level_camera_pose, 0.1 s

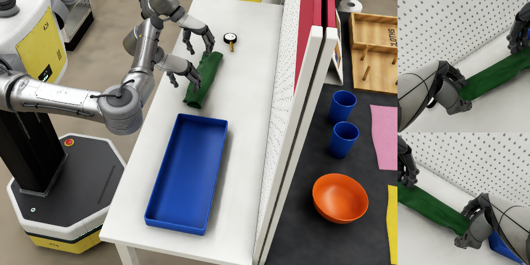R -48 936 1018, 21 98 5, 95 -19 -26, 59, tips 12 13 134, 24 88 135, 7 89 136, -11 89 131. L -1 936 1198, 15 98 -15, -95 19 25, 41, tips 14 -22 134, 24 -79 135, 6 -79 135, -11 -78 131. Base. Camera 988, 0 76 65, 100 0 0
R488734504521598505595481474059t500500500i500500500m500500500r500500500 L500734550515598485405519525041t500500500i500500500m500500500r500500500 B500500500

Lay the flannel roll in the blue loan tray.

R489732506514599507596488474060 L500731550511598486404514525040t500499500i500501500r500499500
